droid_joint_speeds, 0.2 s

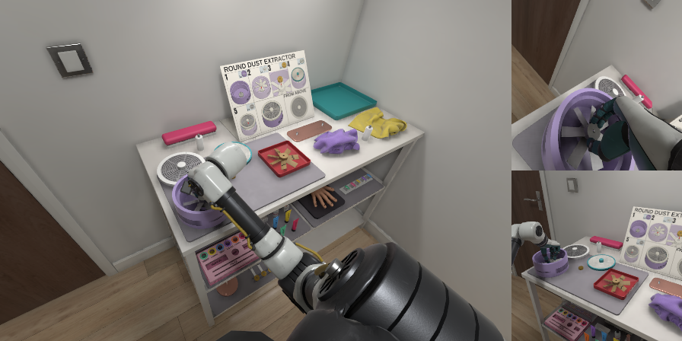R joints 15 20 112 18 -86 7, 498 -316 860, 0 0 -100, 100 0 0, 24, tips 14 27 124, 24 66 125, 6 66 125, -10 43 55, -22 42 51. Torso joints 321. Base. Head -47 42. Camera 74 -65 1425, 47 -54 -69, -73 -68 4

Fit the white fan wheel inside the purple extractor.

[-0.03, 0.14, -0.05, 0.33, 0.11, -0.27, 0.91, 0.001, -0.005, 0.000, 0.000, 0.000, 0.000, 0.000, 0.000, 0.000, 0.000, 0.000, 0.000, 0.000, 0.000, 0.000, 0.000, 0.000, 0.000, 0.00, 0.00, 0.00]
